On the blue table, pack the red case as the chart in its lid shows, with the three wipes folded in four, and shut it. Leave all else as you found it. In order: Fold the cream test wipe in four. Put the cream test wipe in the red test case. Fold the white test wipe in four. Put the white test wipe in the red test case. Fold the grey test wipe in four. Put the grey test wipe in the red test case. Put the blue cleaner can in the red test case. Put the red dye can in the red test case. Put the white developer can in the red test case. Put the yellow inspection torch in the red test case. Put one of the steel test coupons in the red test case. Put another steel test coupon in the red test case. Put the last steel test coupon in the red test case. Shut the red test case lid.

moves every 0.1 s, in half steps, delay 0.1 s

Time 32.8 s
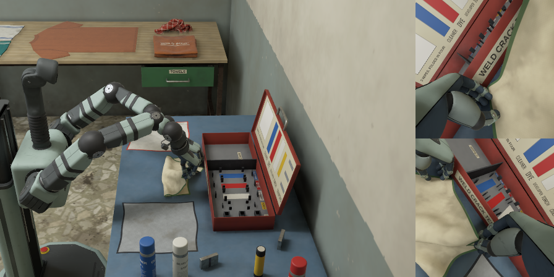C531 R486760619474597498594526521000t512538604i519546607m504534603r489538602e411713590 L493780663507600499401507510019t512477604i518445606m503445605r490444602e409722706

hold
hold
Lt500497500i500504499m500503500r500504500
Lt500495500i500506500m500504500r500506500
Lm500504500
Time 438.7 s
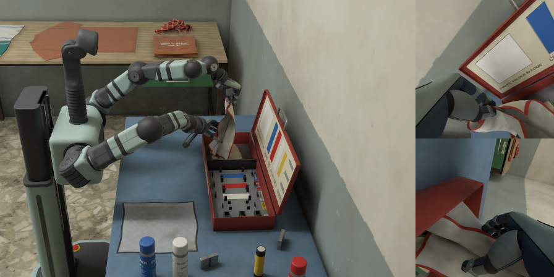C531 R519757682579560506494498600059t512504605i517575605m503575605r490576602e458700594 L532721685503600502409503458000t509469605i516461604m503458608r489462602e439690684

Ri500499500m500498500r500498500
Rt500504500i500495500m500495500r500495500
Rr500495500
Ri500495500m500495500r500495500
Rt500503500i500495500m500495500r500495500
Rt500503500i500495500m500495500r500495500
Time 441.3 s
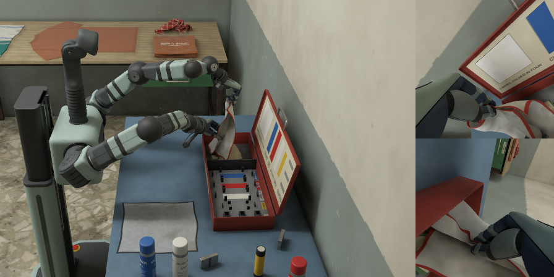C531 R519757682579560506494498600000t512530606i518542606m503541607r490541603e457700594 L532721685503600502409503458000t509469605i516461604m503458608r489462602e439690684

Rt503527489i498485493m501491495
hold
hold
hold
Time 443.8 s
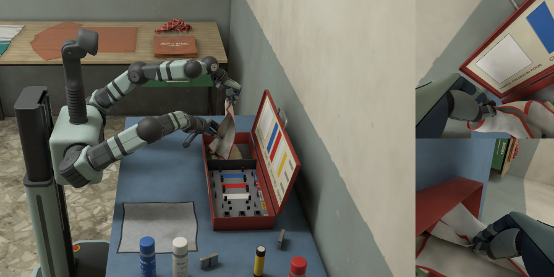C531 R519756682579561508492496600000t512532606i519541605m505541606r490538603e458701593 L531721685503600502409503458000t509469605i516461604m503458608r489462602e439690684

R495492485510488507500
R495494485512486508500
R497494484512486508500
R499494483512486508500
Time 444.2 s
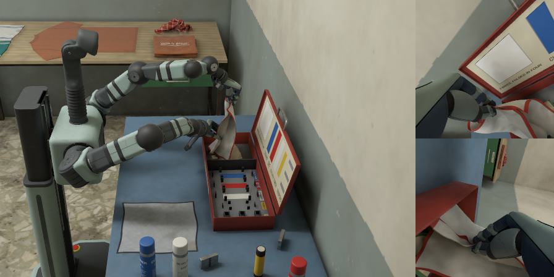C531 R518755679575563520484488598000t512532606i520541605m505541606r490538603e459703585 L532721685503600502409503458000t509469605i516461604m503458608r489462602e439690684

R501494482514486507500
R502496479515484509500
R502496479515484509500
R502498481515486509500
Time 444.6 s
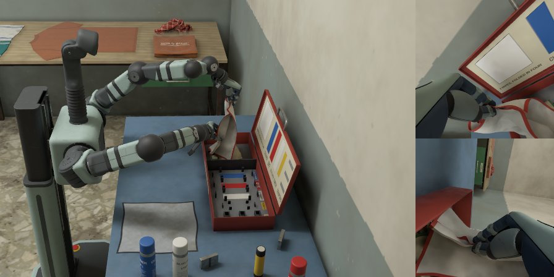C531 R519754676568565535474477594000t512532606i520541605m505541606r490538603e460708577 L532721685503600502409503458000t509469605i516461604m503458608r489462602e439690684

R505498482514486511500
R506500484513486509500
R506502484513488509500 Lt505481493i500509496m501508495
R507500486513490509500 Lt506479492i500510496m501509495
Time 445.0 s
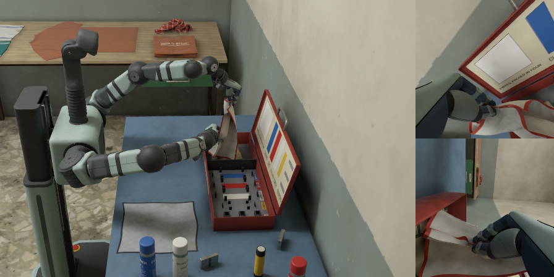C531 R520754672558565549466465587000t512532606i520541605m505541606r489540603e461714572 L532721685503600502409503458000t509469605i516461604m503458607r489462602e439690684

R507500486510490508500 Lt506476490i500511494
R506502489510490507500 Lt506474489i499512494m501510494
R505502491508492507500 Lt506472487i498513493m501511494
R504502494504496505500 Lt507471486i498514492
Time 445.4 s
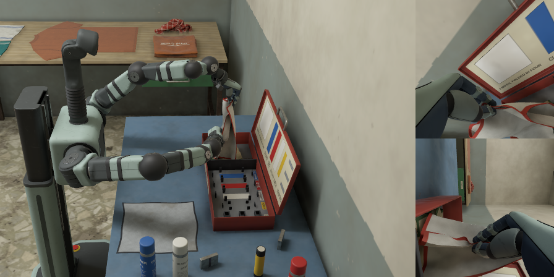C531 R521754669550563559461455581000t512532606i520541605m505541606r489541604e462720570 L532721685503600502409503458000t509468605i517462604m503459607r489462602e439690684

Rr501495497
hold
Li497514493
hold
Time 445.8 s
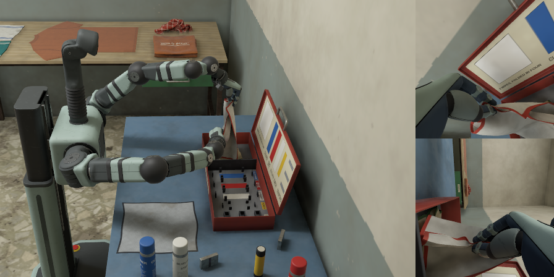C531 R522754669548563562460453579000t512532606i520541605m505541606r489540603e463722569 L532721685503600502409503458000t510468605i518462604m506458607r489462602e439690684

hold
Lm498511493
hold
hold
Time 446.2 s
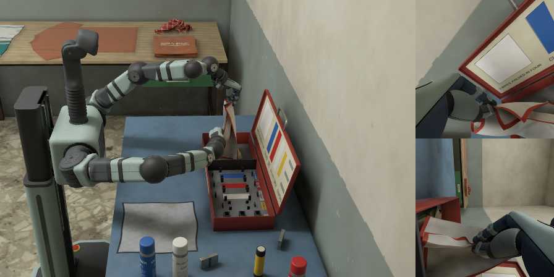C531 R522754669548563562460453579000t512532606i520541605m505541606r489540603e463722570 L532721685503600502409503458000t510468605i518463604m506458607r489462602e439690684

hold
hold
hold
hold
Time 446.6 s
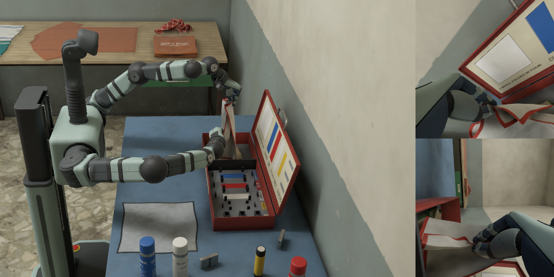C531 R522754669548563562460453579000t512532606i520541605m505541606r489540603e463722570 L532721685503600502409503458000t510468605i518462604m503459607r489462602e439690684

hold
hold
hold
hold
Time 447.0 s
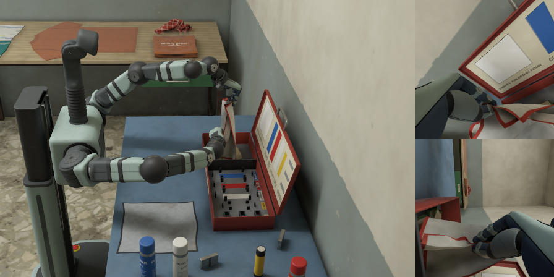C531 R522754669548563562460453579000t512532606i520541605m505541606r489540603e463722570 L532721685503600502409503458000t510468605i518462604m503459607r489462602e439690684

hold
hold
R495502504496504500500
R495498509490508498500
R494496511489512494500
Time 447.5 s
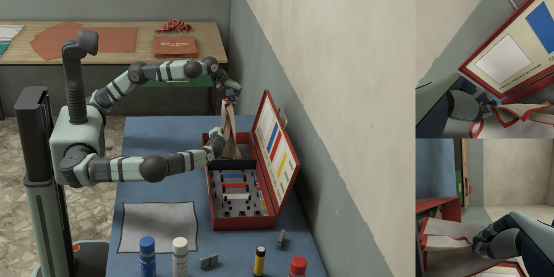C531 R522754669549564560461455580000t512532606i520541605m505541606r489540603e463721570 L532721685503600502409503458000t510468605i518462604m503459607r489462602e439690684

R492498512489512494500
R492496512486512493500
R493496514485514491500e496476515
R493496519485516491500 Lt506475489i498512494m501510495
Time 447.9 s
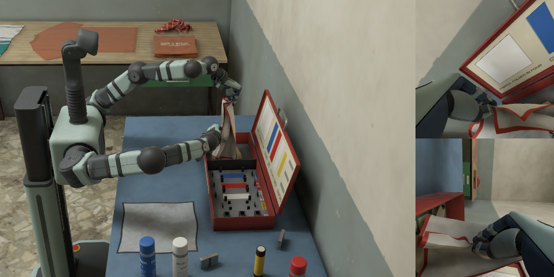C531 R521753671557566548467465587000t512532606i520541605m505541606r490538602e461715572 L532721685503600502409504458000t510468605i518462604m503459607r489462602e439690684

R493496519485514491500 Lt505482493i498508496m501507496
R493496519484514490500 Lt504485495i499506498m500507497
R494498520484516490500
R496500520486516489500
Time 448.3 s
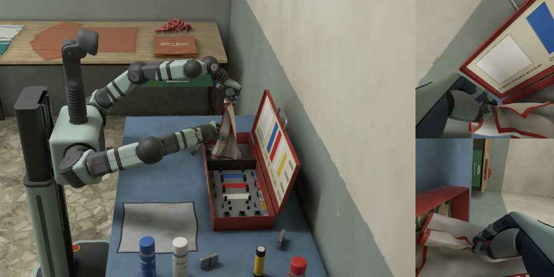C531 R520753674567566534475477594000t512532606i519541605m505541606r490536601e460708576 L532721685503600502409503458000t510468605i519462604m503459607r489462602e439690684

R496502520488516488500
R498502521490516487500
R498504521490514487500
R498506519489512490500
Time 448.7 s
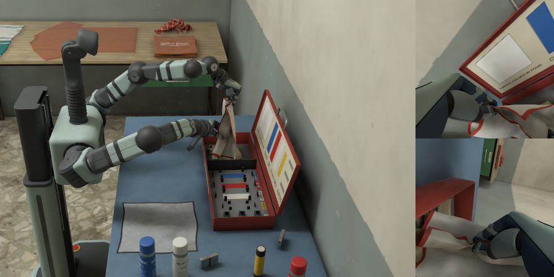C531 R521753678576562519485488598000t512532606i519541605m505541606r490536601e459703584 L532721685503600502409503458000t509469605i519463604m503459607r489462602e439690684

R499506516490512492500
R500506515491512491500
R500504513494510492500
R499502507497506495500
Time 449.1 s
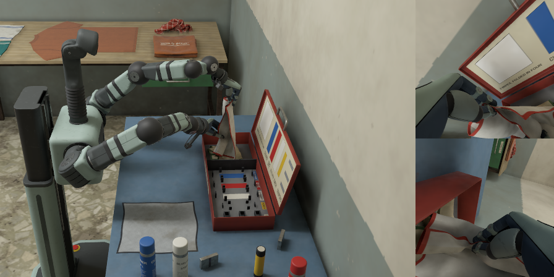C531 R521755682581558508493496600000t512532606i519541605m505541606r490536601e458700592 L532721685503600502409503458000t509469605i519463604m503459607r489462602e439690684

R498500501499502498500
R497500499
hold
hold
hold
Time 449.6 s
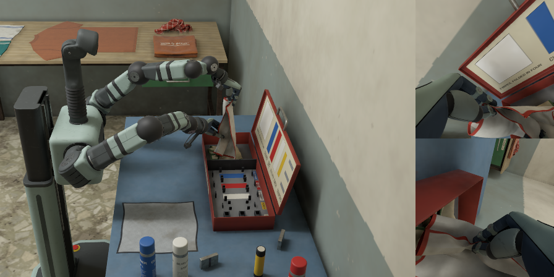C531 R521755682582557506495497600000t512532606i520541605m505541606r490536601e457700595 L532721685503600502409503458000t509469605i519463604m503459607r489462602e439690684

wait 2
R503498501
R510498502
R512500503499498498500
R512498503
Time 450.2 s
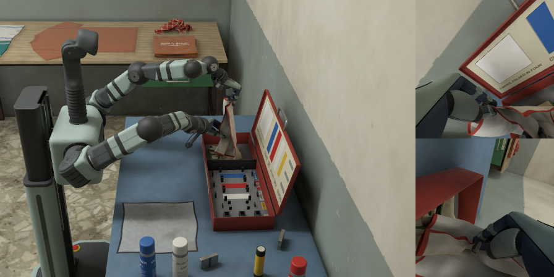C531 R523755682582556506495497600000t512532606i519541605m505541606r490536601e458700595 L532721685503600502409503458000t509469605i519463604m503459607r489462602e439690684

R512498501
R510498502
hold
R500498500
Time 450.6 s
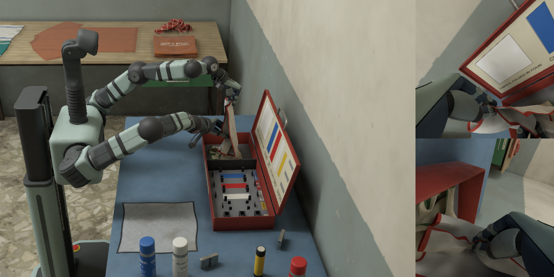C531 R526755683583556507494497600000t512532606i519541605m505541606r490536601e458702596 L532721685503600502409503458000t510469605i519463604m503459607r489462602e439690684

hold
hold
hold
hold
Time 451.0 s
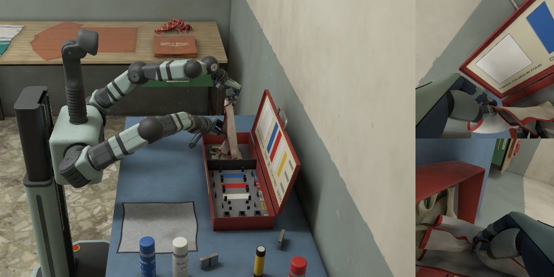C531 R526755683583556507494497600000t512532606i519541605m505541606r490536601e458702596 L532721685503600502409503458000t510469605i519463604m503459607r489462602e439690684

hold
hold
Rt503523491i497488495m499493496r500501500
Rt502513495i498496498m499500498r499507501
Rt501500498i499506500m499509500r499513502
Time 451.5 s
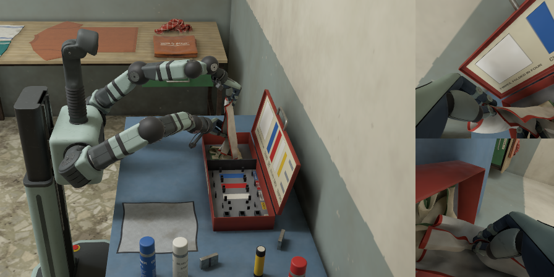C531 R526755683583556507494497600000t512532606i519542605m504541606r490536601e458702596 L532721685503600502409503458000t510469605i519463604m503459607r489462602e439690684

Rt502494499i501508500m500512500r500511501
Rt502494499i500510499m500511499r501507500
Rt501494500i500511499m500505500r500506500
Rt500497500i500505499
